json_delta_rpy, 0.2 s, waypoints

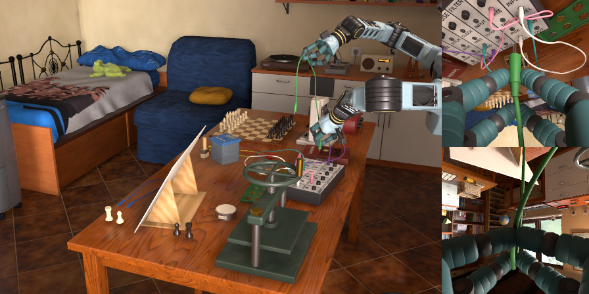R 544 16 1295, 62 61 -50, -71 71 -1, 0, tips 19 -5 109, 19 7 109, -19 7 129, -19 -7 129. L 468 88 1035, 48 -44 -76, 71 71 4, 5, tips 19 10 131, 19 -11 131, -19 -5 130, -19 6 130. Base. Camera 177 1785 1650, 34 -87 -36, -93 -37 0

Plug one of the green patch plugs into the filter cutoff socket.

{"right": {"position": {"x": 8.6, "y": -7.1, "z": -3.8}, "rotation": {"roll": 0.4, "pitch": 0.4, "yaw": 0.0}, "thumb": {"thumb_x": 0.0, "thumb_y": 12.8, "thumb_z": -11.1}, "index": {"index_x": 0.0, "index_y": -20.1, "index_z": -20.8}, "middle": {"middle_x": 0.0, "middle_y": -3.6, "middle_z": -1.4}, "ring": {"ring_x": 0.0, "ring_y": 3.5, "ring_z": -1.5}}, "left": {"position": {"x": 6.5, "y": -5.5, "z": -2.7}, "rotation": {"roll": 0.4, "pitch": 0.4, "yaw": 0.0}, "grip": 0.00, "thumb": {"thumb_x": 0.0, "thumb_y": -8.8, "thumb_z": -3.5}, "index": {"index_x": 0.0, "index_y": 16.0, "index_z": -7.0}, "middle": {"middle_x": 0.0, "middle_y": 10.5, "middle_z": -5.1}, "ring": {"ring_x": 0.0, "ring_y": -11.4, "ring_z": -5.3}}, "base": {"forward": 31.8, "left": -25.6, "turn_left": 0.1}}
